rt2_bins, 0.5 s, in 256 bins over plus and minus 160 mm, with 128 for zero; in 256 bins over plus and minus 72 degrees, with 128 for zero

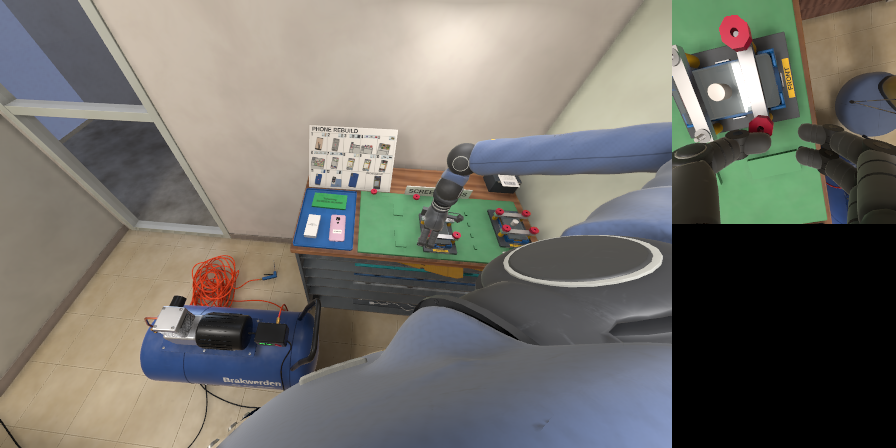R 447 -610 81, 1 -1 -100, -65 76 -1, 29, tips 0 -26 158, 15 25 160, -15 25 160. Base. Head -28 52. Camera 119 -45 878, 54 -28 -79, -47 -88 0

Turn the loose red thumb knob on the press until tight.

0 111 114 127 128 128 128 201 128 128 128 128 128 128 128 128 128 128 128 128 128 128
